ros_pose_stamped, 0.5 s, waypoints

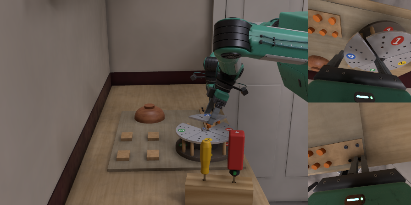R 372 -342 36, 1 0 -100, -6 -100 -1, 10. L 453 -19 109, 38 0 -92, 7 100 2, 96. Base. Camera 743 1322 635, -5 -95 -32, -100 6 -2
right_pose: {position: {x: 0.3725, y: -0.3421, z: 0.0356}, orientation: {x: -0.999, y: 0.032, z: -0.005, w: 0.003}}
right_gripper: {position: 0.0098}
left_pose: {position: {x: 0.4527, y: -0.0185, z: 0.1085}, orientation: {x: 0.036, y: 0.980, z: 0.006, w: 0.196}}
left_gripper: {position: 0.0956}
base: {forward: 0.0000, left: 0.0000, turn_left: 0.000}

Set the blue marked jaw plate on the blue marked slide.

right_pose: {position: {x: 0.3725, y: -0.3421, z: 0.0355}, orientation: {x: -0.999, y: 0.032, z: -0.005, w: 0.003}}
right_gripper: {position: 0.0004}
left_pose: {position: {x: 0.4705, y: -0.0064, z: 0.1054}, orientation: {x: 0.036, y: 0.980, z: 0.005, w: 0.196}}
left_gripper: {position: 0.0851}
base: {forward: 0.0000, left: 0.0001, turn_left: 0.000}
